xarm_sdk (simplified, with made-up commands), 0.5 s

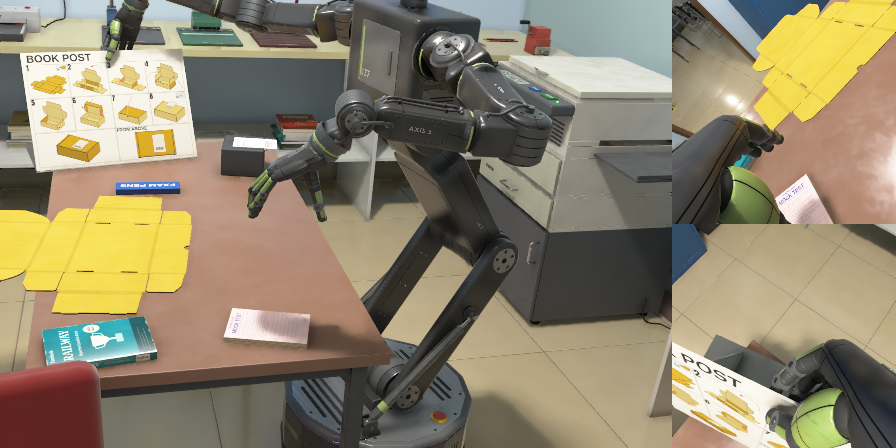R 558 -604 255, 40 48 -78, 7 -86 -50, 5, tips 18 39 123, 26 59 125, 4 58 125, -13 58 122, -27 60 108. L 473 350 196, 0 1 -100, -82 58 0, 96, tips 15 12 123, 21 -106 124, 4 -106 125, -13 -107 122, -28 -104 102. Base. Camera 1053 1533 762, -45 -79 -40, -88 47 8
right.set_servo_cartesian([558.2, -603.9, 255.0, -147.2, -22.5, -9.2])
right.set_gripper_position(40)
right.move_thumb(17.7, 39.0, 123.4)
right.move_index(26.4, 58.7, 125.1)
right.move_middle(3.7, 58.3, 124.6)
right.move_ring(-13.0, 57.6, 121.8)
right.move_little(-27.3, 60.0, 108.4)
left.set_servo_cartesian([473.0, 349.7, 196.0, 179.7, 0.5, -125.2])
left.set_gripper_position(850)
left.move_thumb(15.1, 12.0, 123.1)
left.move_index(21.1, -105.7, 124.2)
left.move_middle(4.0, -106.2, 125.3)
left.move_ring(-12.5, -106.9, 121.5)
left.move_little(-28.1, -104.4, 102.2)
base.move(0.0, 0.0, 0.0)

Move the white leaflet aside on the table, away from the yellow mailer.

right.set_servo_cartesian([558.4, -603.6, 255.0, -147.2, -22.5, -9.2])
right.set_gripper_position(154)
right.move_thumb(15.1, 31.0, 124.5)
right.move_index(20.7, 65.1, 125.3)
right.move_middle(3.7, 64.8, 125.6)
right.move_ring(-12.9, 64.3, 121.7)
right.move_little(-27.3, 65.5, 109.3)
left.set_servo_cartesian([473.2, 349.5, 196.0, 179.8, 0.4, -125.2])
